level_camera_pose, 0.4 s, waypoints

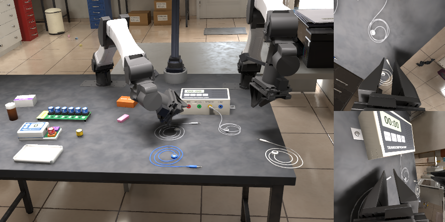R 30 519 1088, 77 58 26, 61 -79 -6, 20. L 248 467 983, -13 99 2, 93 12 33, 24. Camera 569, -2 44 90, 100 4 0
R507630522577558526561421494020 L562617496487599502593512533024

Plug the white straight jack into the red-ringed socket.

R497631522573562528566425494020 L564621490481598503581514558024
